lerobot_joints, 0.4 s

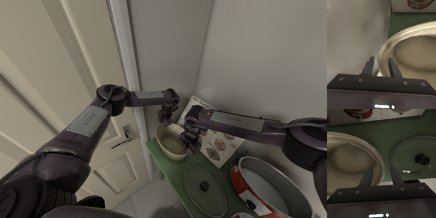R joints 95 2 -113 77 -69 10 19, 491 31 133, 0 0 -100, -55 -84 0, 44. L joints 92 22 -113 62 -73 -6 98, 630 242 131, 17 26 -95, -53 -79 -31, 38. Torso joints 855. Base. Head 22 39. Camera 137 34 717, 71 29 -64, 38 -93 0
{"right_j1.pos": 95.3, "right_j2.pos": 1.7, "right_j3.pos": -113.0, "right_j4.pos": 76.7, "right_j5.pos": -68.8, "right_j6.pos": 10.1, "right_j7.pos": 19.2, "right_grip.pos": 40, "left_j1.pos": 91.8, "left_j2.pos": 22.5, "left_j3.pos": -113.4, "left_j4.pos": 62.4, "left_j5.pos": -72.8, "left_j6.pos": -6.1, "left_j7.pos": 98.0, "left_grip.pos": 34, "t1.pos": 855.2, "forward.pos": 0.0, "left.pos": 0.0, "turn_left.pos": 0.0, "pan.pos": 22.2, "tilt.pos": 39.4}

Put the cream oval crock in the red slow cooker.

{"right_j1.pos": 93.2, "right_j2.pos": 1.1, "right_j3.pos": -114.1, "right_j4.pos": 75.3, "right_j5.pos": -67.3, "right_j6.pos": 8.8, "right_j7.pos": 18.7, "right_grip.pos": 40, "left_j1.pos": 90.2, "left_j2.pos": 22.2, "left_j3.pos": -113.8, "left_j4.pos": 60.7, "left_j5.pos": -71.1, "left_j6.pos": -6.5, "left_j7.pos": 97.0, "left_grip.pos": 34, "t1.pos": 855.3, "forward.pos": -0.1, "left.pos": 0.0, "turn_left.pos": 0.0, "pan.pos": 22.2, "tilt.pos": 39.4}
